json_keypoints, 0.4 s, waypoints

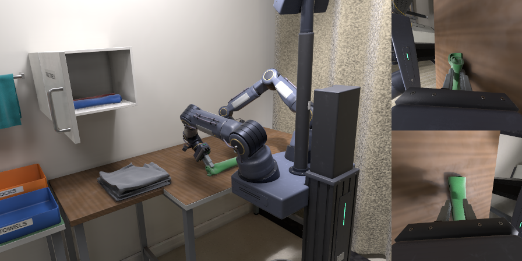R 470 -115 71, -42 -1 -91, -91 -1 42, 29. L 458 87 30, -77 -2 -64, 64 1 -77, 14. Base. Camera -718 958 665, 80 -53 -28, -57 -82 -6
{"right": {"points": [520.0, -114.3, 179.8, 492.5, -115.2, 60.4, 447.7, -115.8, 80.9]}, "left": {"points": [550.8, 89.8, 106.9, 469.4, 87.5, 17.0, 447.4, 87.1, 43.6]}, "base": [0.0, 0.0, 0.000]}

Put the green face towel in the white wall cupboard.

{"right": {"points": [474.3, -100.9, 190.2, 500.6, -100.4, 65.5, 416.0, -101.6, 76.9]}, "left": {"points": [550.8, 89.8, 106.9, 468.6, 87.6, 18.0, 448.4, 87.2, 42.3]}, "base": [-0.1, 0.3, 0.000]}
